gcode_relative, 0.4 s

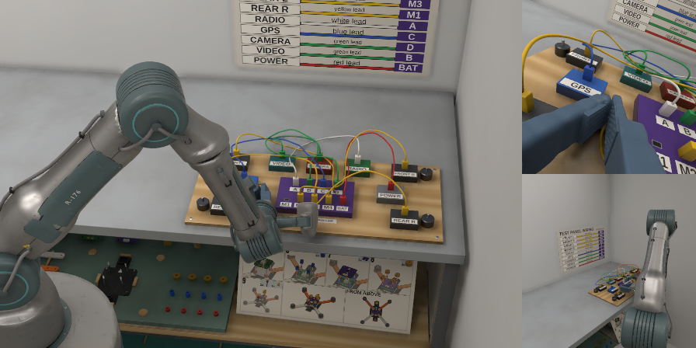R 248 -515 808, 91 -23 -36, -24 -97 3, 0. Base. Camera -1012 -236 1964, 74 -16 -65, -24 -97 -3

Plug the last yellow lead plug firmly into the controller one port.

G91 G1 X-14.7 Y2.1 Z-0.2 A-0.6 B0.2 C2.1 S0.0
